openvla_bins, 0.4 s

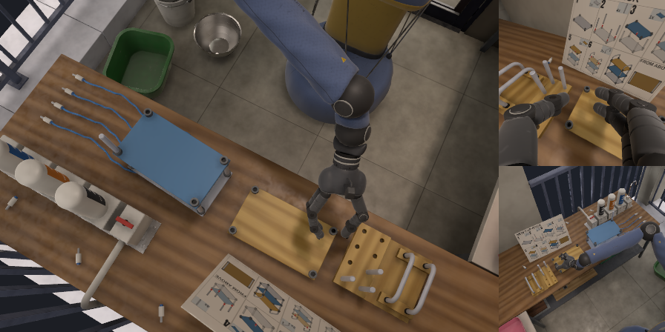R 210 159 939, -8 91 40, -99 -10 3, 43, tips 0 -33 176, 15 32 178, -15 32 178. Base. Camera 1112, 0 -28 -96

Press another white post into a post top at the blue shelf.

194 164 137 77 121 112 73 128 128 128 128 128 128 128 128 128 128 128 128
